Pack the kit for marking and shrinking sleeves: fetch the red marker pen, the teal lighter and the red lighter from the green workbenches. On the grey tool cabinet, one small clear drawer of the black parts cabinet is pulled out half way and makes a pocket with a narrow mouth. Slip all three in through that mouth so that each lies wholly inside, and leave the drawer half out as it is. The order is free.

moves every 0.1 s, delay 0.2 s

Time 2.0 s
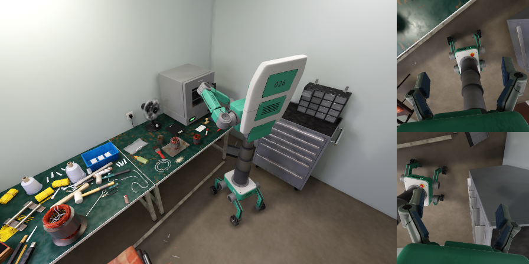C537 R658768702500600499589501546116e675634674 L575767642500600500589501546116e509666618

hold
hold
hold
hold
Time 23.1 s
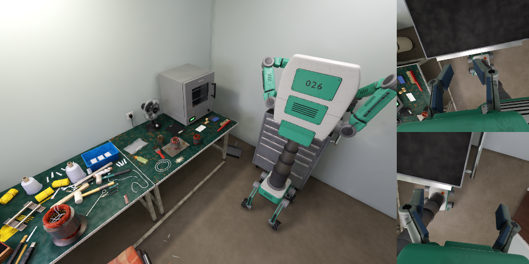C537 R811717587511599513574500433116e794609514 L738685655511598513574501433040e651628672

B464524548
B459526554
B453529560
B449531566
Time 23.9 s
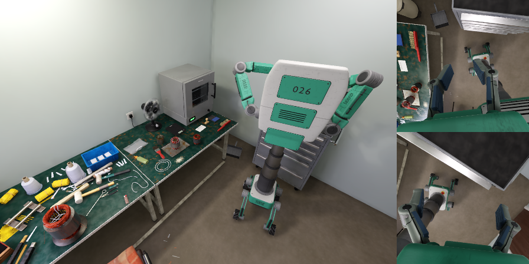C537 R751717604507598516593500462116e760609530 L659685643506598516593500463040e571628627

B437538581
B438538580
B437537580
B439536579
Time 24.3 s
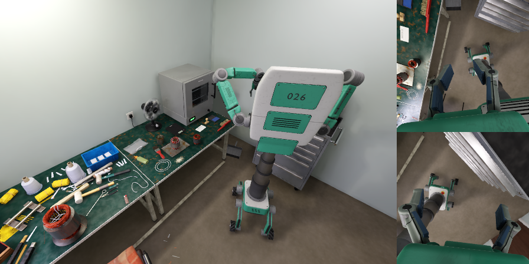C537 R709717603503598517599500486116e736609534 L610685619503598517599500486040e529628583

B441536576
B443535573
B446533569
B450530565
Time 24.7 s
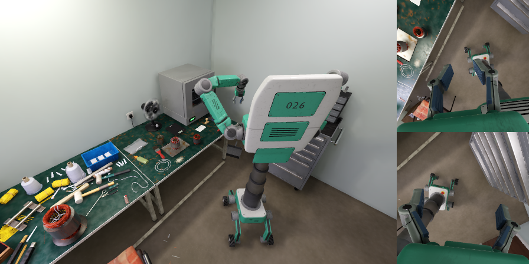C537 R671717593499598517600500508116e713609532 L570685586499598518600500508040e500628533

B455528559
B460525552
B466522545
B471519538
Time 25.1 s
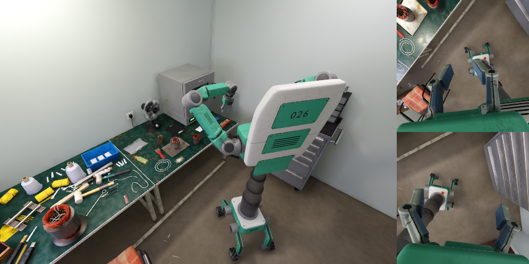C537 R643717579496598517597500526116e695609526 L545685554495598517597500526040e486628490

B477515531
B483511523
B490507514
B496504506
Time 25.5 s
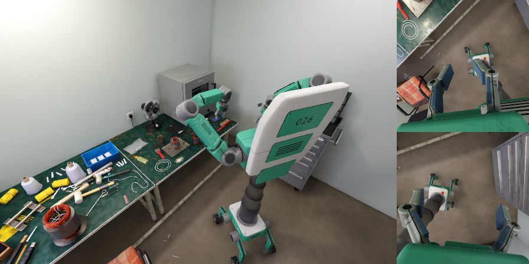C537 R630717570494598517594500534116e688609523 L535685537494598517594500534040e482628470

B503503506
B511507514
B518513525
B524519535
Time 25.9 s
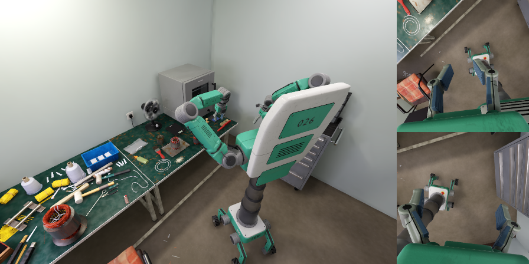C537 R626717570493598516593500538116e682609525 L532684534493598516593501538040e479628462

B530524544
B537529553
B542534562
B545537568
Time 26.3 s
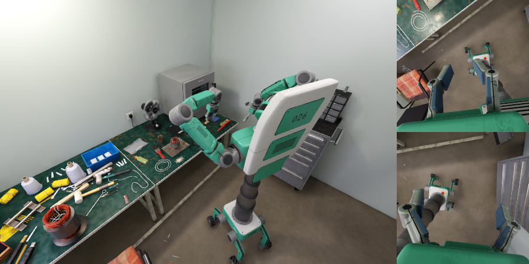C537 R598717580491598515587500549116e659609541 L510684532491598515587501549040e466629452

B548540573
B551542578
B553543581
B553544582
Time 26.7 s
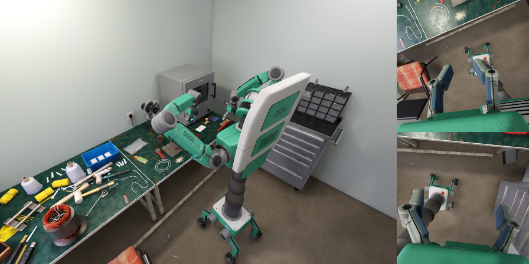C537 R556717586489598513577500564116e630609557 L478685523488598513577500564040e452629439

B552544581
B552544580
B551542577
B548540572
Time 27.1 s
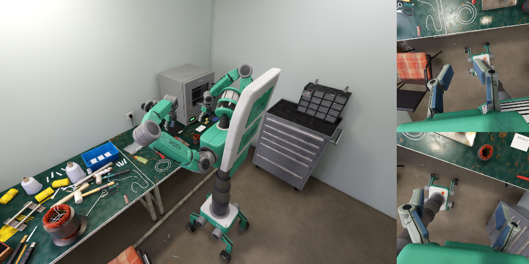C537 R495717583486599510556500583116e568609575 L437685501485598510556500583040e433628410

B544537567
B539532560
B534527552
B528522543
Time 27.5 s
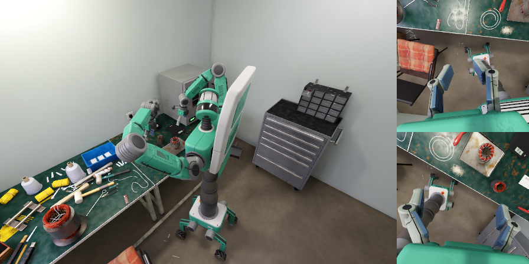C537 R451717568484599507539500592116e525609576 L410685476484598507539500592040e425628388

B522517533
B515511523
B508506512
hold
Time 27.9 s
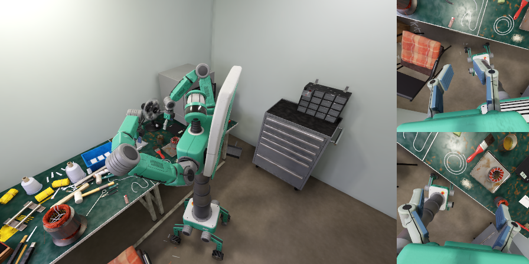C537 R431717558484599506530499596116e506609574 L400685462483598505530500596040e424628378

B501501501
B501501502
B502502503
B503503504
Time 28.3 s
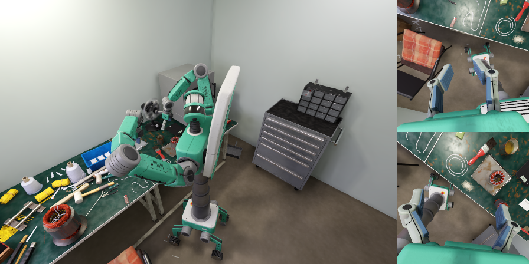C537 R429717557483598505528500596116e501609574 L400684461483598505528500596040e423628376

B505504506
B505504507
B506504508
B506504509
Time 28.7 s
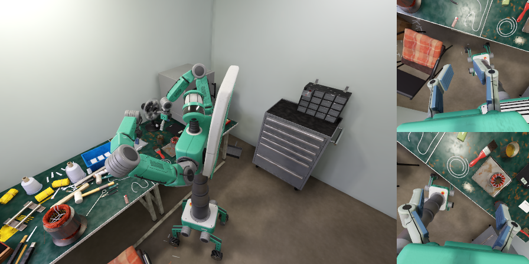C537 R425717555483598505526500596116e497609572 L397685459483598504526500596040e423628373

B507504510
B507505511
B508506511
B508506512
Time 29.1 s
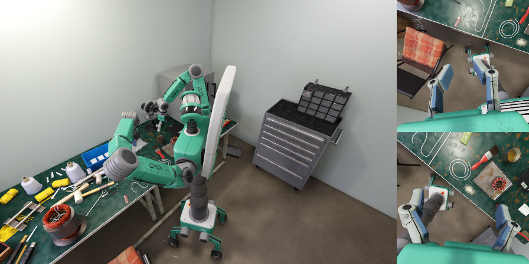C537 R420717552483598504524500597116e493609572 L395685455483598504524500597040e423628371

B509506512
B509506513
B509507513
B508507513
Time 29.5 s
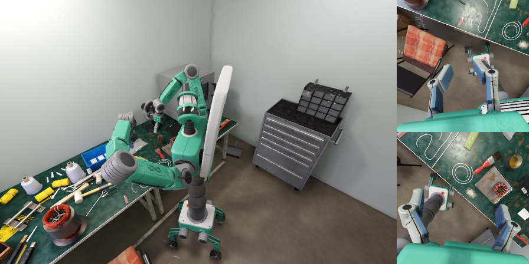C537 R414717548483598504521500598116e485609570 L391685450483598503521500598040e422628367

B508507512
B509506512
B509506512
B508506512
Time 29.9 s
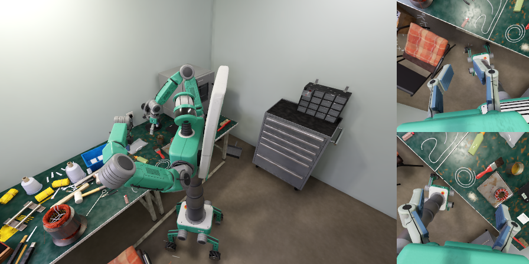C537 R406717542483598503516500599116e475609567 L388685443482598503516500599040e422628361

B507506512
B507505511
B507505510
B507504509
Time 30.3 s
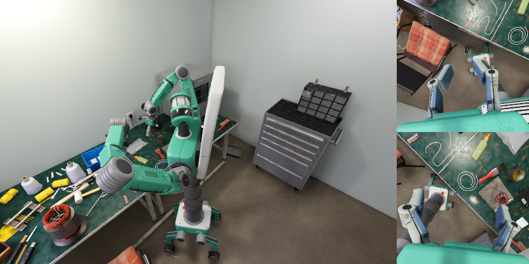C537 R400717538483598502513500599116e470609565 L385685438482598502513500599040e422628358

B506504508
B505504507
B504503506
B503502505
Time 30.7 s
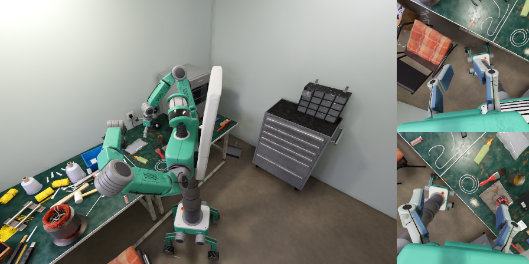C537 R395717534483598502511500599116e463609563 L383685434482598502510500599040e422628354

B502502504
hold
hold
B501500500
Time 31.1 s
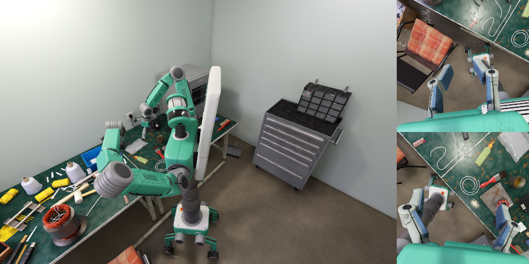C537 R393717532483598502509500600116e461609562 L382685432482598501509500600040e423628353

B501500501
B501501502
B501501502
B502502503
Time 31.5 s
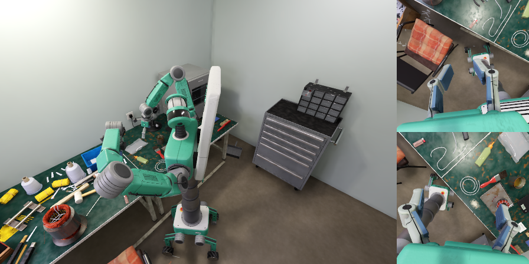C537 R393717532483598502509500600116e461609562 L382685432482598501509500600040e422628352

B503502504
B503502504
B503502504
B503503505
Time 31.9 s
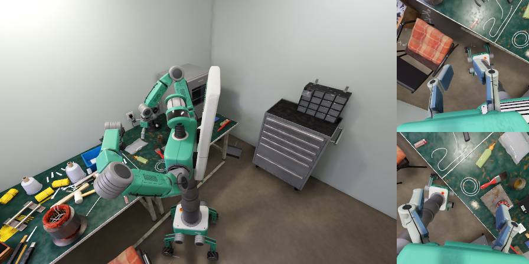C537 R391717530483598501508500600116e458609561 L381685430482598501508500600040e423628351

B504503506
B504503506
B504503506
B504503506
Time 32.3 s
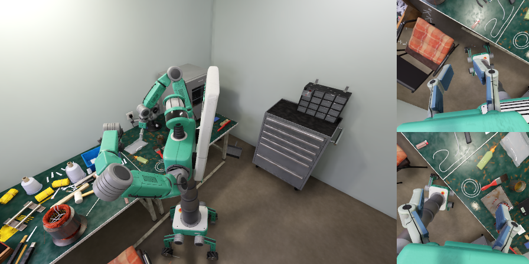C537 R389717528482598501507500600116e456609560 L381685428482598501507500600040e423628350

B505503506
B505503506
B505503506
B505502506
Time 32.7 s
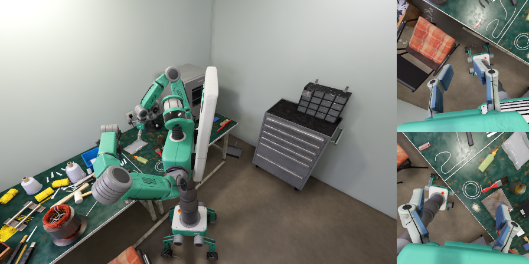C537 R386717525482598501505500600116e453609558 L379685425482598501505500600040e423628347

B504502506
B504503506
B504503506
B504502505
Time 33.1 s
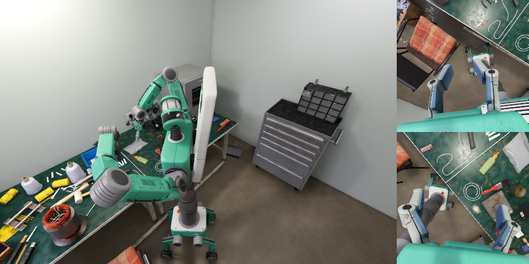C537 R383717522483598501503500600116e449609557 L378685422482598500503500600040e423628346

B503502504
B503502504
B502502503
B502501503
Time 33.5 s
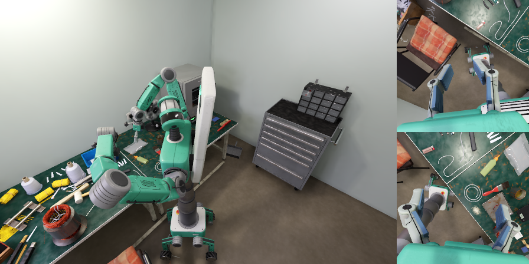C537 R380717520483598500502500600116e446609556 L377685420482598500502500600040e423628344

hold
B501501501
hold
hold
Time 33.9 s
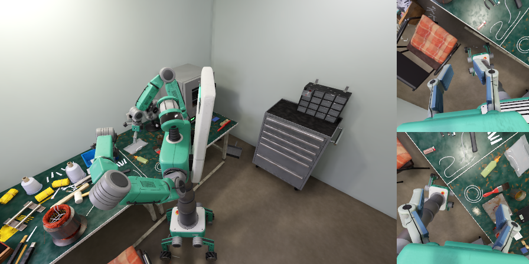C537 R379717519483598500501500600116e444609555 L377685418482598500501500600040e423628343

hold
R495504499500499500500 L498506505500502500500
R488510496500497501500 L494516510500505501500
R477518492500495501500 L488529516501509502500
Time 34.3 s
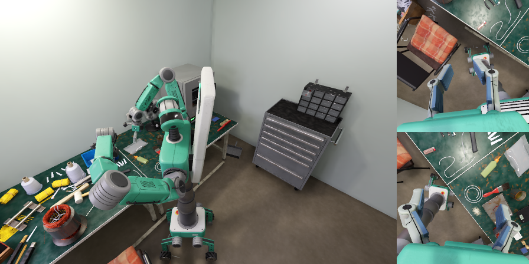C537 R379717518482598500500500600116e443610554 L376686419482598500502500600040e422628343

R469524489499494501500 L484539520501511502500
R466528488499493502500 L483545522501512502500
R466529488499493502500 L484546523501513502500
R468530489499493502500 L486546522502514502500
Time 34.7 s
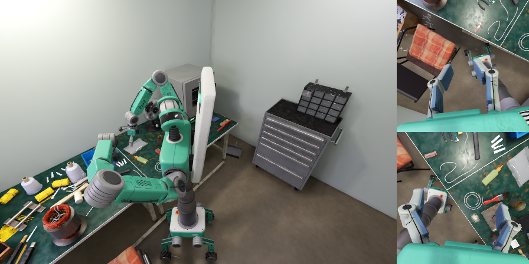C537 R368726515482598499493500600116e432612550 L371699425481598503514500599040e416631346

R469531489499493502500 L486547521502514502500
R469531489499493502500 L486548519502513503500e472520516
R469533489499492503460 L487549519501513503500
R471534490499493503460e464532491 L488549518501513503500
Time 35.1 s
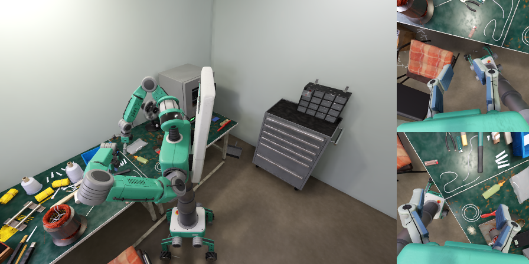C537 R354739510480598496483501599116e414621544 L364720434480597509534498594040e403638353

R473535490500493502460 L489549517502513503500
R473536491499493502460 L490550516502513502500
R474536491499493503460 L491550514501513502500
R476538492499493503460 L491551513501513503500
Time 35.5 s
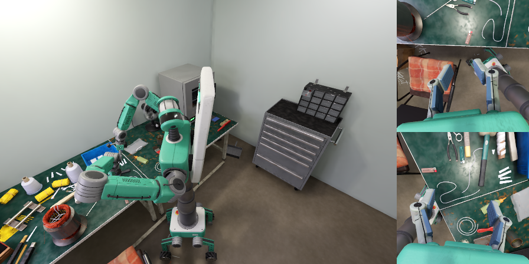C537 R341755505479597493472501596079e399634540 L359741441479597515551498586040e392648360

R478539493499492502460 L492552512502513503500
R480540494499493502475 L493552510502513503500
R482541494499493502500 L494552509501513503500
R485543495500493502500 L495553509501513503500
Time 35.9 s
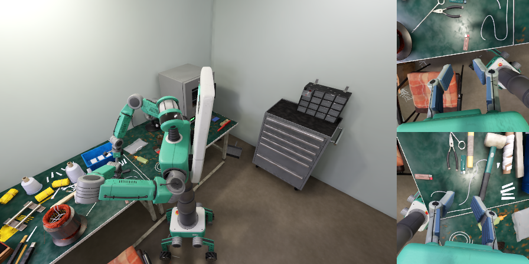C537 R330772502477597489462501592031e387650538 L355764446480596521567498575040e382661367

R486543496500493503500 L496553508501513502500
R488544497499493503500 L497553506501512502500
R491545498499494502500e488550502 L498552505501511502500e492544509
R494545499499496501500e491550502 L498552503501508502500
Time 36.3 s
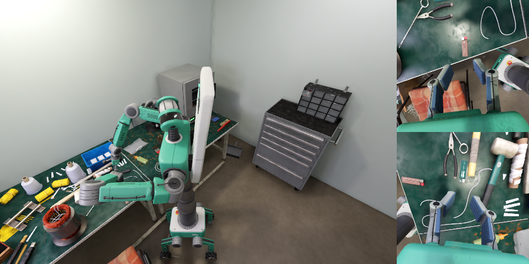C537 R323790499476596487452500588031e379668536 L353787450482595526580499560040e376677373

R496542499500497501500e494547499 L499549503501505502500
R498533499 L500539502500503501500
R499522501 L501525501500501501500
R501510502 L501512501
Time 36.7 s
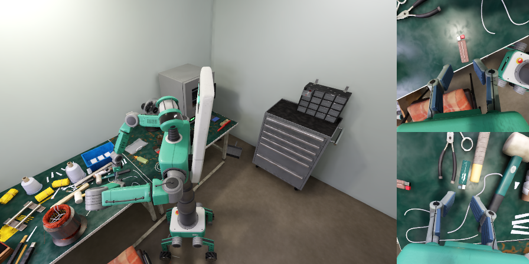C537 R320810498476596485447500585031e375687536 L352809451483594529586499551040e374695377

hold
hold
hold
hold
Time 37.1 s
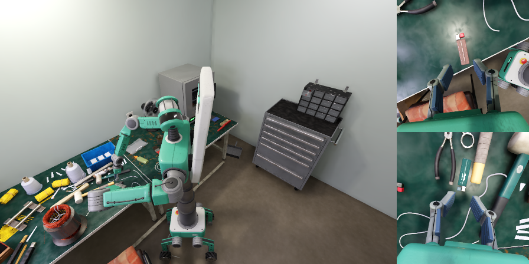C537 R319814498476596485447500585031e375693535 L352814451483594530586500551040e374701379

hold
hold
R501498502 L501499502
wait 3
R501506500 L501506502500501500500
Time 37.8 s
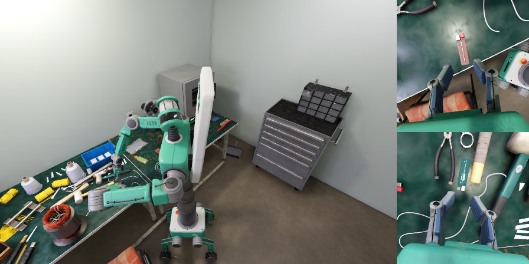C537 R319814498476596485447500585031e375693535 L352814452483594530586500551040e374701380

R499515499499500501500 L500514505
R498525498 L498523508
R497528497 L497527510e502525514
R499526498 L498525507e503525511
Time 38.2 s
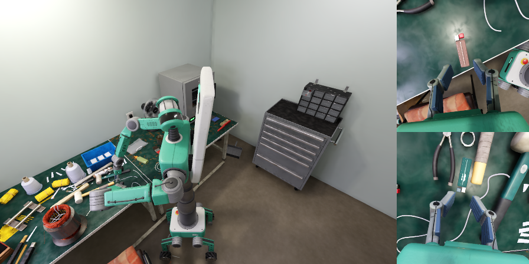C537 R319818498475596484447500585031e375697535 L351818453483594530587500550040e374703381

R500520498 L500520504
R501513500 L501513501
R502509500 L502510501
R501504500
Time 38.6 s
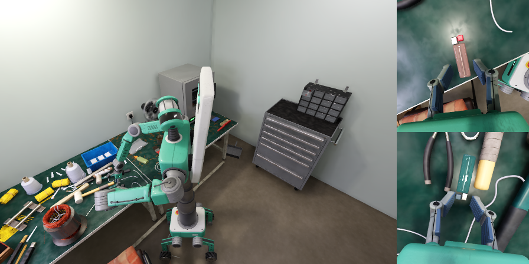C537 R318829497475596484447500585031e376709534 L350829455483594530587500550040e375713386

R501500500
hold
R501499500500500500469 L501499500500500500460
hold
hold
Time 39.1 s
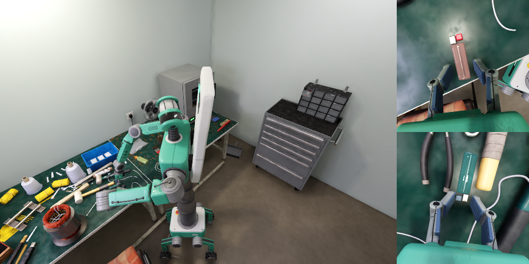C537 R318831497475596484447500585031e377712533 L350831455483594530587500550040e375715387

hold
hold
L502499501
hold
hold
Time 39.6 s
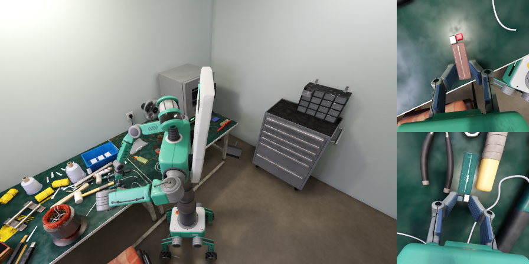C537 R318831497475596484447500585023e377712533 L350831455483594530587500550023e375715387

hold
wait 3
R501492501 L502492501
R501484501 L502484501
R501471501 L502471500
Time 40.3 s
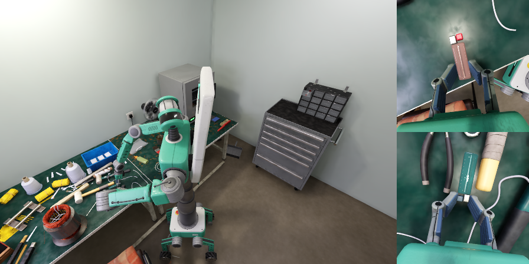C537 R318831497475596484447500585022e377712533 L350831455483594530587500550023e375715387

R503462500 L502461500500499500500e496471491
R503451499500501500500 L502452500500498500500e497465487
R504447500500502500500 L503448499499496500500
R504445499500503500500 L503445498499495500500
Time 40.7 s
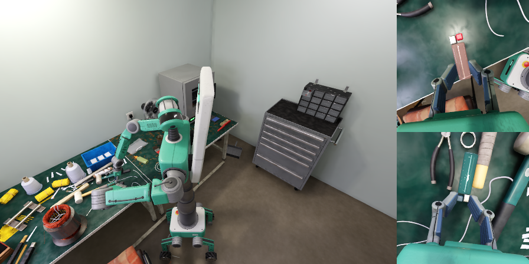C537 R318818497475595484447500585022e375701534 L350818455482594530586500551023e374706384

R505445498500504500500 L503444497500493500500e503459486
R506445498500505500500 L503445496500491499500e505463485
R507445497500505500500 L503445495500490500500e507464484
R508446496500506500500e513460503 L503446493500489500500e509463485
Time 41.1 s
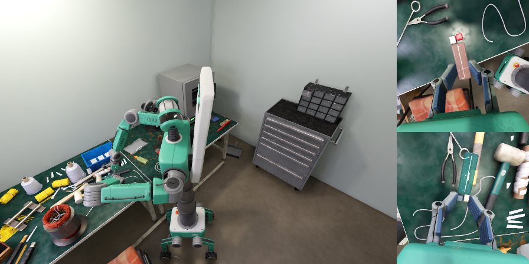C537 R319793496473595486453500588022e378673532 L351792453479594528580500560023e375685377

R509446496500506500500 L504445493500489500500e511464486
R510446496500506500500 L505446491499489499500e513465485
R510445494499506501500 L505445490499489500500
R512447493499506501500 L505447489500489500500
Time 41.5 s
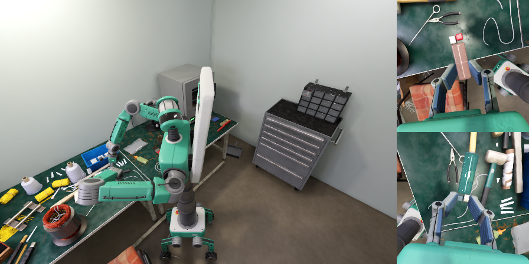C537 R323770494471595488461499592022e385654532 L352769450475594524569500572023e379668370

R513447493500506500500 L505447488500489500500
R514447492500506500500 L505447486500489500500
R515448492500506500500 L506447485499489500500
R516449491500506500500e523475502 L507448484499489499500
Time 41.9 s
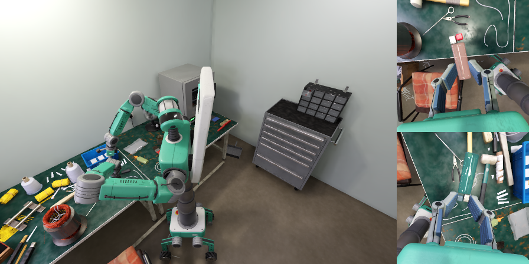C537 R327750491470595490468500595022e393641532 L353749445472594520558500581023e385657365

R517449490500506500500 L507448483500489499500
R518449490499506500500 L507449482500489500500
R519450489499506500500 L508449480499489500500
R520450488500506501500 L508449479499489500500
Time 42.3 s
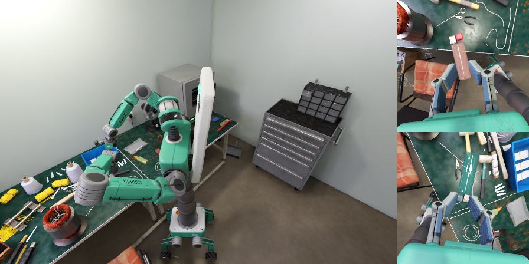C537 R333729486468595493477499597022e404628532 L356728437470594515544500590023e396645356

R521451488500506501500e525482497 L508450479500489500500
R522451487500506500500 L508451477500489500500
R522452487500506500500 L509452476499489500500
R523454486500506500500 L509452475499489500500
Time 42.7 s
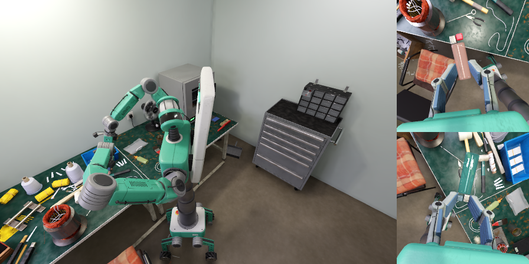C537 R342708480467594495486500599022e418618531 L359706427467594510529500596023e408637348

R524454485499506500500 L510452474499489500500
R525453485500506500500 L510453473500489500500
R525456485500505501500e521493493 L510456474499489500500
R521465487500504501500e511496499 L508464478499491500500
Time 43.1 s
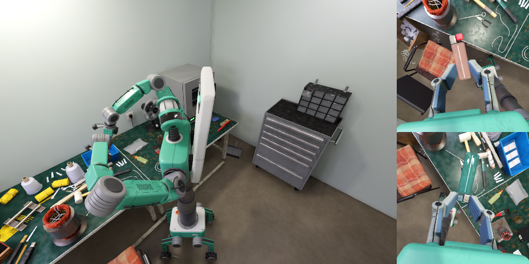C537 R351688473466594498495500600022e430612528 L363686416466594505514500599023e420632340

R515474492500503500500e502499503 L506473485499494500500
R507486498e497501502 L502485493
R502495501499501500500 L500494499500499500500
L500498501500499500500
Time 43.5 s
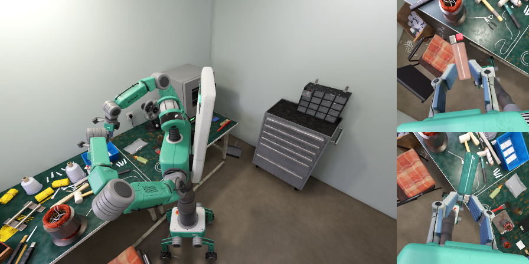C537 R359674468465594500500500600022e437609528 L366673407466594501503500600023e428630336

R501499501500500500500
hold
hold
hold
